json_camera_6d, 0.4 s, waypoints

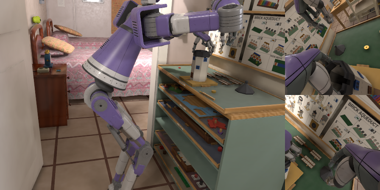R 462 -286 1277, -5 94 35, 89 -12 44, 26, tips 15 27 125, 24 67 125, 6 67 125, -10 40 66. L 369 -267 1433, 3 87 49, -88 -21 42, 92, tips 15 7 124, 24 -100 125, 6 -100 125, -10 -43 56. Base. Camera 1235, 5 -94 -35
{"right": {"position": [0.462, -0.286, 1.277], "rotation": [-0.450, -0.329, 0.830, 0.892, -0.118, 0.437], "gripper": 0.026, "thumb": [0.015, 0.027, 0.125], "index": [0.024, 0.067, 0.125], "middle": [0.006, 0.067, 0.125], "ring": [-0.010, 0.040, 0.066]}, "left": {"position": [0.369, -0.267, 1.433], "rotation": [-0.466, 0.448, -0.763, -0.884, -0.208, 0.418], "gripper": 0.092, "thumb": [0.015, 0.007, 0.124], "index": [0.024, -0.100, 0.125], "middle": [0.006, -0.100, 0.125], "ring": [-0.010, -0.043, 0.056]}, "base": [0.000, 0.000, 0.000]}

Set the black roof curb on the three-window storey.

{"right": {"position": [0.462, -0.286, 1.277], "rotation": [-0.443, -0.332, 0.833, 0.895, -0.117, 0.429], "gripper": 0.025, "thumb": [0.015, 0.026, 0.125], "index": [0.024, 0.068, 0.125], "middle": [0.006, 0.067, 0.125], "ring": [-0.010, 0.040, 0.066]}, "left": {"position": [0.369, -0.265, 1.433], "rotation": [-0.466, 0.448, -0.763, -0.884, -0.208, 0.418], "gripper": 0.077, "thumb": [0.015, -0.012, 0.126], "index": [0.023, -0.090, 0.127], "middle": [0.006, -0.093, 0.126], "ring": [-0.010, -0.043, 0.056]}, "base": [-0.001, 0.000, 0.000]}
